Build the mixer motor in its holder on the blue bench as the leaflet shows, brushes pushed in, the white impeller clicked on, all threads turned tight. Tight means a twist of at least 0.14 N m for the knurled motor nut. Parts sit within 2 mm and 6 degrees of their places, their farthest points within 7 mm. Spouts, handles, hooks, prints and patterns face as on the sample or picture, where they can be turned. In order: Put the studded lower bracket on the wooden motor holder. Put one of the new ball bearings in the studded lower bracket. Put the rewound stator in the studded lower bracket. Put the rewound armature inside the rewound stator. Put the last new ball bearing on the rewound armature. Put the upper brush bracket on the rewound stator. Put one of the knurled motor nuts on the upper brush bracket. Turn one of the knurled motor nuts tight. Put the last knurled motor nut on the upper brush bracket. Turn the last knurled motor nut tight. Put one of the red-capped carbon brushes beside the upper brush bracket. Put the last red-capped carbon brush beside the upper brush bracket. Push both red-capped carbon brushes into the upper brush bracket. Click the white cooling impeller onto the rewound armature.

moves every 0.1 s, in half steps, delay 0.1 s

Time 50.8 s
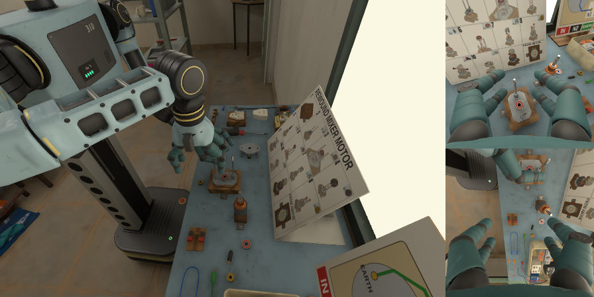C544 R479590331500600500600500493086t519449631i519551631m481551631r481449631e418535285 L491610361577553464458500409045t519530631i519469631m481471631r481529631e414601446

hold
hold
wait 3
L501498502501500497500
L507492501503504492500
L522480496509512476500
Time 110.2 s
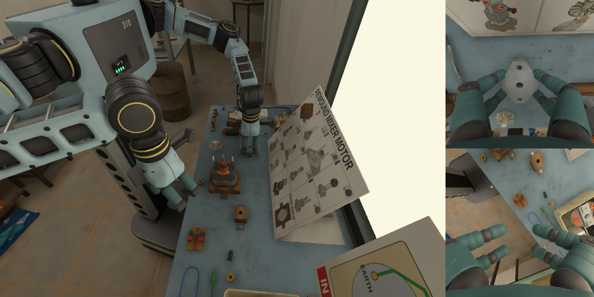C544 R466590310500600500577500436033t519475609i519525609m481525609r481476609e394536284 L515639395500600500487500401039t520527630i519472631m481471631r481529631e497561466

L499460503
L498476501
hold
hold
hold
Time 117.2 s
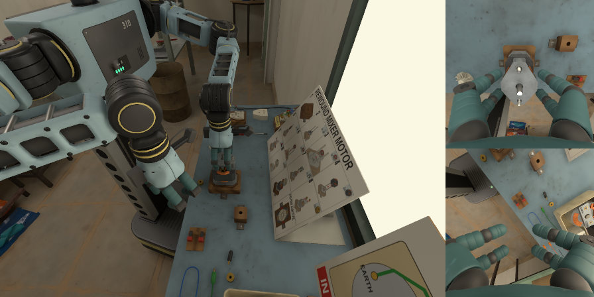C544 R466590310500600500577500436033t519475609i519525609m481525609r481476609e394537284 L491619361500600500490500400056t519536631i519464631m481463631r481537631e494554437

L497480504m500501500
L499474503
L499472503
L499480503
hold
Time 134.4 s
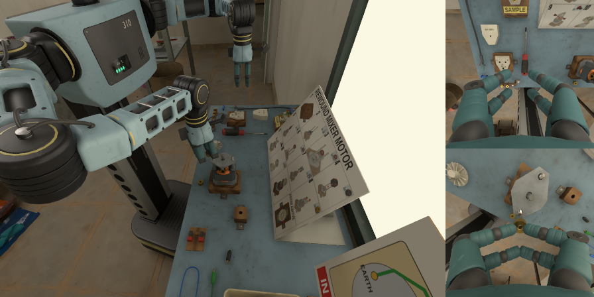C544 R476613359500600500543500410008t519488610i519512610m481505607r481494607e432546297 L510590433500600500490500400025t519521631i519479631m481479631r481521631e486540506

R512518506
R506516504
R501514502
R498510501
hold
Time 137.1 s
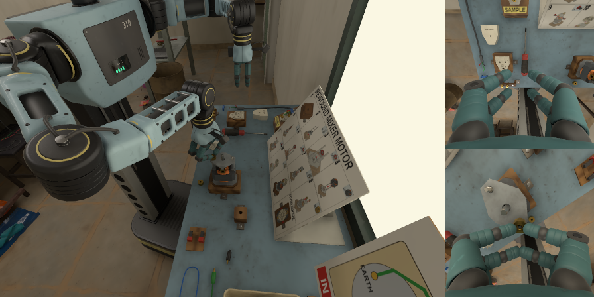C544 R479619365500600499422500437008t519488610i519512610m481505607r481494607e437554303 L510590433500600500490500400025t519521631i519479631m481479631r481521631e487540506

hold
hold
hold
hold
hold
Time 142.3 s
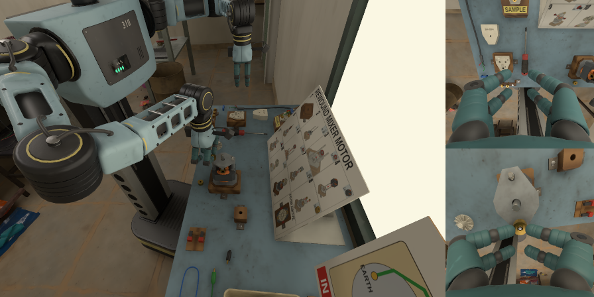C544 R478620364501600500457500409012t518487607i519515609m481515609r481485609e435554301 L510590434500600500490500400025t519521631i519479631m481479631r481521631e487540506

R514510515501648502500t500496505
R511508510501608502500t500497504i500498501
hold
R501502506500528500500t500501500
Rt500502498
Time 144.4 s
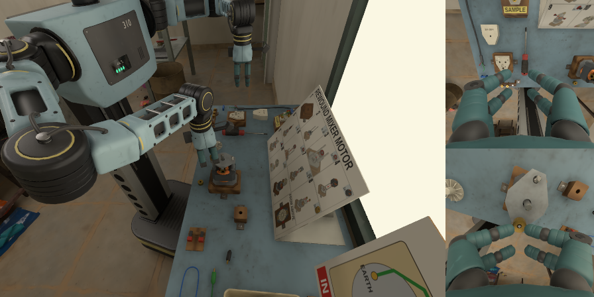C544 R478618360500600500537500407012t519486609i519514609m481515609r481485609e434550299 L510590433500600500490500400025t519521631i519479631m481479631r481521631e486540506

R509510487500392500500
R504518494500446500500
R495518503500520500500
R486514509500582500500
R486510513500624500500
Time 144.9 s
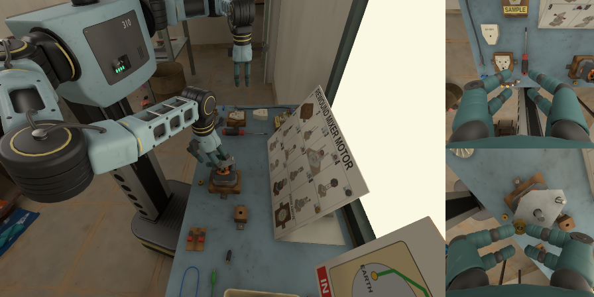C544 R479620358500600500575500433012t519487607i519515609m481515609r481485609e434549299 L510590434500600500490500400025t519521631i519479631m481479631r481521631e487540506

R489508519500644500500
R491508522499652503500t500498503e508522512
R496508524499656503500i500499501e512522516
R500508524499656503500
R504506522500656500500
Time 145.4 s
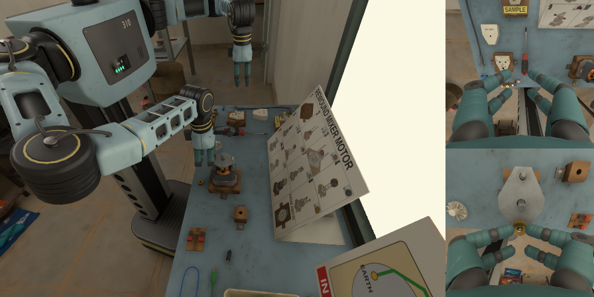C544 R478620362500600500488500401014t519485609i519515608m481515609r481485609e434552300 L510590434500600500490500400025t519521631i519479631m481479631r481521631e487540506

R510506522500656500500t500500501i500499502
R513502518500648500500
R510492513500610500500
R503482507500558500500
R496482500500482500500t500502499
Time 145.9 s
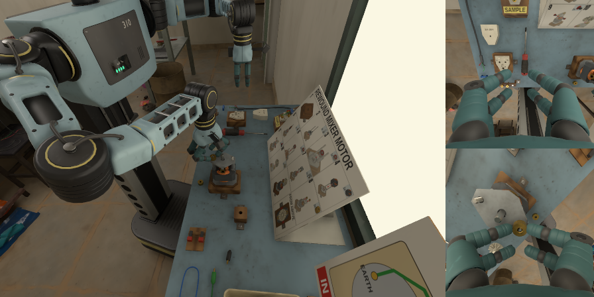C544 R480620366500600500413500450016t519484611i519516611m481515609r481485609e436557303 L511590433500600500490500400025t519521631i519479631m481479631r481521631e487540506

R486488493500420500500i500497498
R482494486500376500500t500502498i500497498
R482498482500358500500t500501499i500499499
R489498477500350500500t500500499i500500499
R492500475500348500500
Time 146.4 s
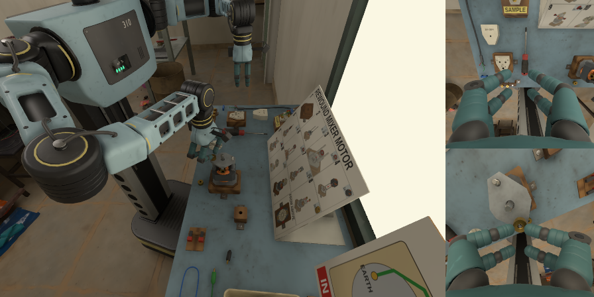C544 R478619364500600500457500410012t519486609i519514609m481515609r481485609e435555302 L510590434500600500490500400025t519521631i519479631m481479631r481521631e486540506

R497498475500348500500i500501500
R501500475500348500500
R507498477500346500500
R510502480500354500500e503476496
R509510487500392500500
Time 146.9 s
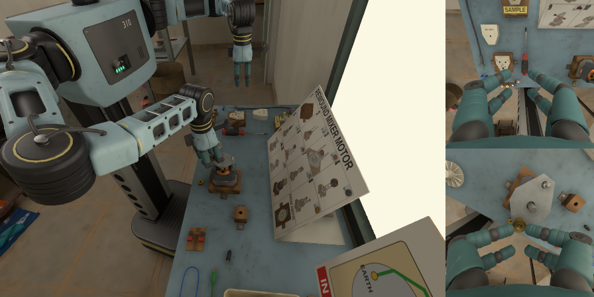C544 R478619359500600500556500417013t519485609i519514609m481515609r481485609e433550299 L510590433500600500490500400025t519521631i519479631m481479631r481521631e486540506

R506518493500446500500
R496516502500520500500
R487512510500582500500
R485508516500624500500t500500501
R487506519500644500500
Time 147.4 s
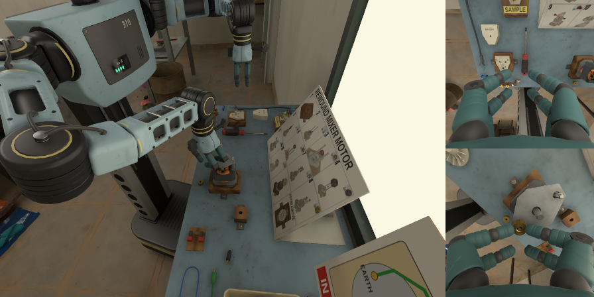C544 R478620359500600500563500423014t519485608i519515609m481515609r481485609e433549299 L510590434500600500490500400025t519521631i519479631m481479631r481521631e487540506

R491506522500652500500
R496504524498656501500t500500501
R500502524500656500500
R505502524500656500500t500501500i500498499
R510500522500656500500t500502500e514524520
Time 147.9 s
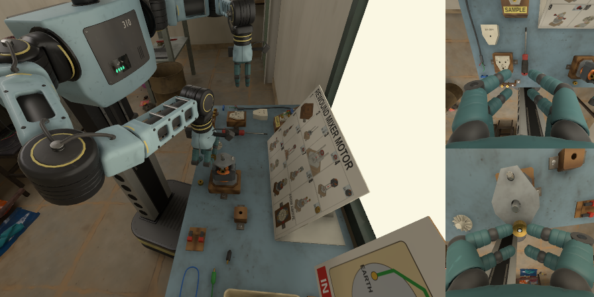C544 R478621363500600500467500405015t519484610i519516610m481515609r481485609e434554301 L511590433500600500490500400025t519521631i519479631m481479631r481521631e487540506

R513498518500648500500i500497499e513520518
R510490513500608500500
R505482506500554500500t500502499
R495482498500480500500
R486486493500418500500i500496498
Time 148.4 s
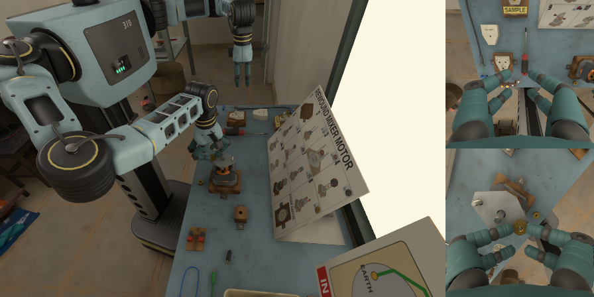C544 R480620366500600500412500453015t519485610i519516610m481515609r481485609e436558304 L511590433500600500490500400025t519521631i519479631m481479631r481521631e487540506

R482494486500376500500t500501499
R483498479500356500500t500500499i500500499
R489498477500350500500t500499500i500501500
R492500475500348500500
R497500475500348500500
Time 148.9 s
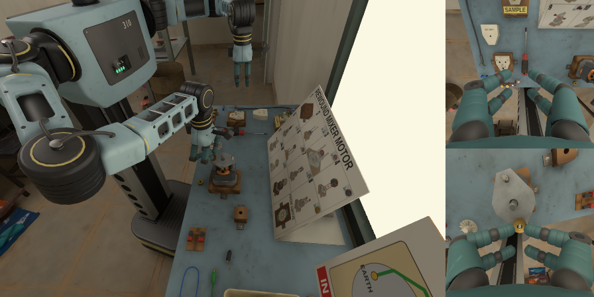C544 R478619363500600500476500403011t519486609i519513608m481515609r481485609e435554301 L511590433500600500490500400025t519521631i519479631m481479631r481521631e486540506

R501500475500348500500
R507498477500348500500
R510500480500354500500
R509510487500392500500
R504518494500446500500
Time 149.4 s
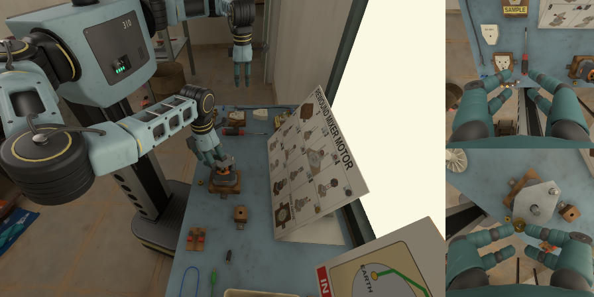C544 R479619358500600500570500429012t519486609i519514609m481515609r481485609e433550298 L510590433500600500490500400025t519521631i519479631m481479631r481521631e487540506

R495518503500520500500
R488512508500582500500e503510505
R485510516500624500500i500501501
R487508519501644502500i500501502
R491508522501652502500
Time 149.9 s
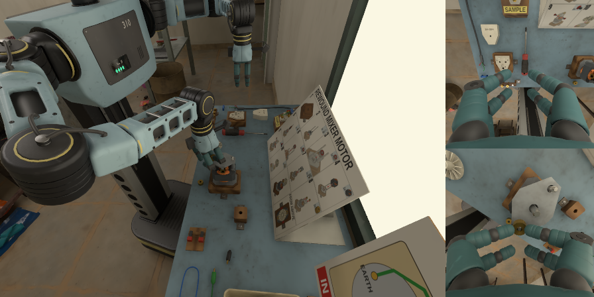C544 R478620360501600500548500412012t518486608i519514607m481515609r481485609e433551299 L510590434500600500490500400025t519521631i519479631m481479631r481521631e487540506

R494506525501654502500t500500501
R499506525499656503500t500500501i500501503
R505506524499656503500
R510504522498656501500t500501501
R515500517500648500500
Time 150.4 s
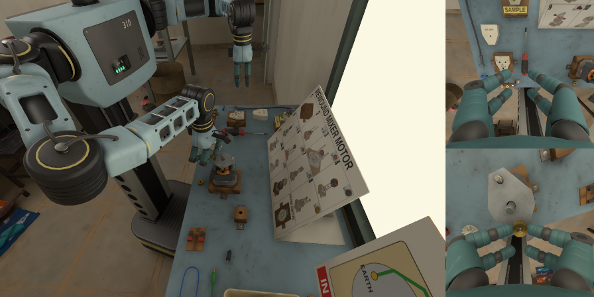C544 R478621364500600500448500415016t518484610i519517610m481515609r481485609e435556302 L511591433500600500490500400025t519521631i519479631m481479631r481521631e487540506

R510500511500608500500i500498500
R505500506500562500500
Rt500502499i500497499
R498500501
Rt500502498i500496498
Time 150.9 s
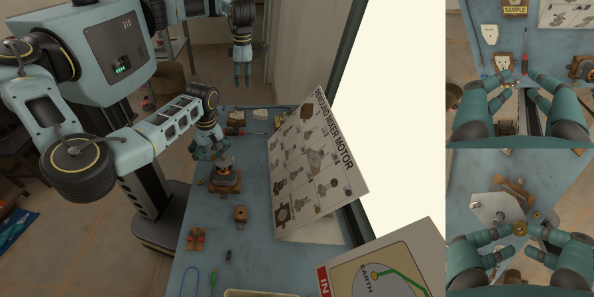C544 R480621366499600500410499457015t519485610i519517611m481515609r481485609e436560304 L511590433500600500490500400025t519521631i519479631m481479631r481521631e487540506

hold
R498498501i500496497
R498490501i500496497
R496480500499492498500i500495497
R491480495499454498500
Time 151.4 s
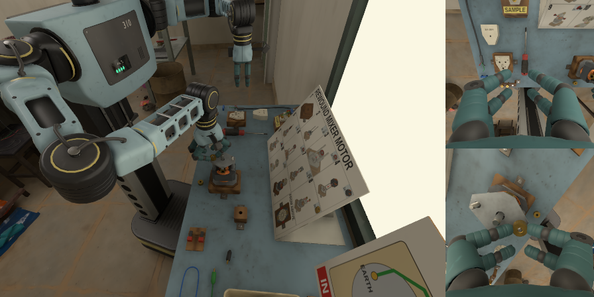C544 R480621366499600500410499457015t519485610i519516610m481515609r481485609e436560304 L511590433500600500490500400025t519521631i519479631m481479631r481521631e486540506

R485486492500410500500t500502498
R482494486500374500500t500501499
R484498481500356500500t500499500i500501500
R489498477500350500500t500499501i500503501
R492500473500348500500
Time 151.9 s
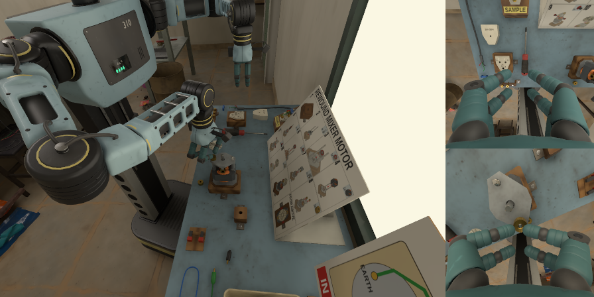C544 R478619364500600500457500410010t518486608i519512608m481515609r481485609e435556302 L511590434500600500490500400025t519521631i519479631m481479631r481521631e486540506

R497500475500348500500
R501500475500348500500
R508498479500346500500e501472493
R511500481500354500500
R509510487500392500500
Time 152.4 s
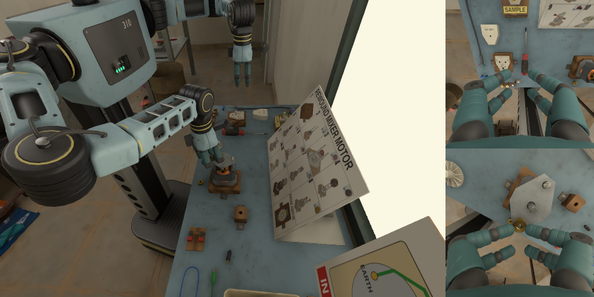C544 R478619359500600500556500417013t519486609i519514609m481515609r481485609e433551299 L510590433500600500490500400025t519521631i519479631m481479631r481521631e486540506

R504518494500446500500
R496518500500520500500
R488512508500582500500
R485510514500624500500i500500501
R487508519501644502500
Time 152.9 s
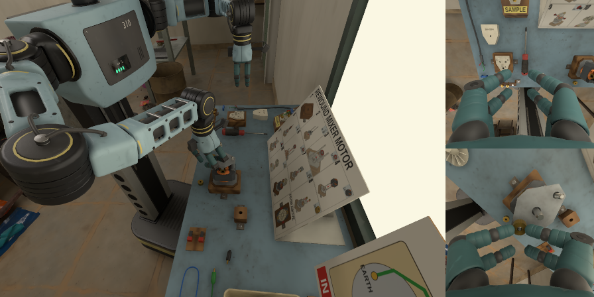C544 R478621359501600500564500423013t518486608i519515608m481515609r481485609e433551299 L510590434500600500490500400025t519521631i519479631m481479631r481521631e487540506

R491506522501652502500
R496504524501656502500t500500501i500499501
R500502524500656500500
R505502524498656501500
R510500522498656501500i500498500
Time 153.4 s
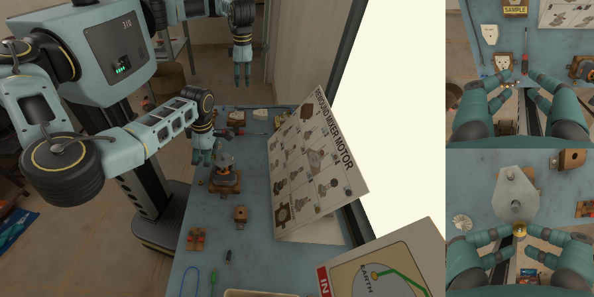C544 R478621363500600500468500405015t518484610i519516610m481515609r481485609e434556301 L511590433500600500490500400025t519521631i519479631m481479631r481521631e487540506

R513500518500648500500t500502500
R512490512500608500500i500497499e509512514
R505482506500556500500e507496506
R495482498500480500500t500502499
R486486493500418500500i500496498
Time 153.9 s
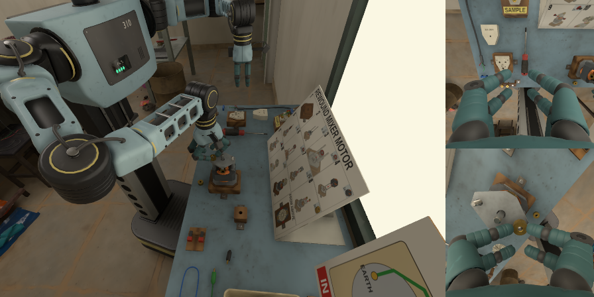C544 R480620366500600500412500453015t519485610i519516611m481515609r481485609e435560304 L511590433500600500490500400025t519521631i519479631m481479631r481521631e487540506

R482494486500376500500
R482498480500358500500t500500499i500500499
R487498477500350500500t500499500i500501500
R492500475500348500500
R499498474500346500500i500501500
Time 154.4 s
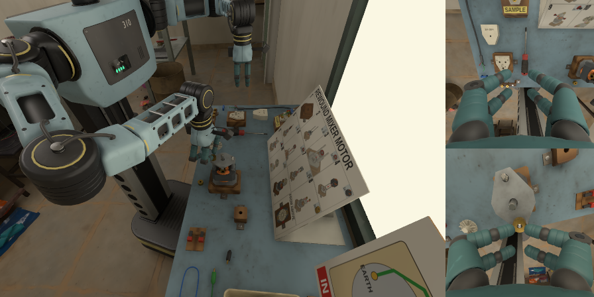C544 R477619363500600500476500403012t518486609i519514609m481515609r481485609e434555301 L510590433500600500490500400025t519521631i519479631m481479631r481521631e486540506

R501500475500346500500
R507498477500346500500
R511502481500354500500
R511508486500394500500
R504518494500446500500
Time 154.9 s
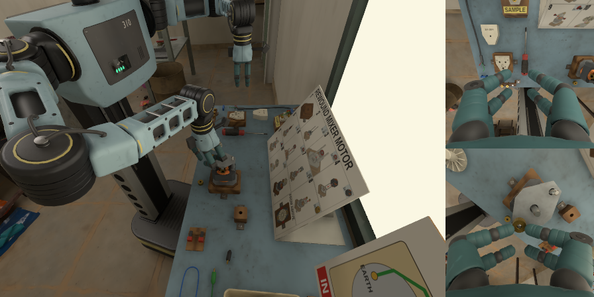C544 R479619358500600500571500429013t518486609i519514609m481515609r481485609e433551299 L510590433500600500490500400025t519521631i519479631m481479631r481521631e486540506

R496516502500520500500
R488512508500582500500
R485510514500624500500
R487508519500644500500i500500501
R491506522500652500500e508520512
